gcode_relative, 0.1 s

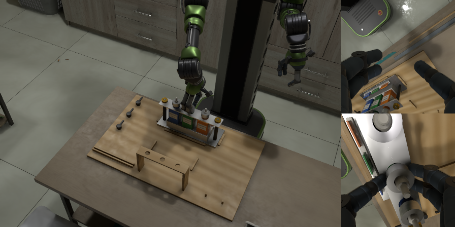R 601 0 162, 17 -3 -98, 97 -18 18, 26, tips 0 -21 144, 12 22 146, -12 22 146. L 396 321 303, -10 -10 -99, 67 73 -14, 43, tips 0 31 145, 12 -29 146, -12 -30 146. Base. Camera 1619 421 1298, -61 -31 -73, -46 89 1

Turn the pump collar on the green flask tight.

T1 G91 G1 X0.0 Y0.0 Z0.0 A-0.1 B0.1 C-5.3 S10.6
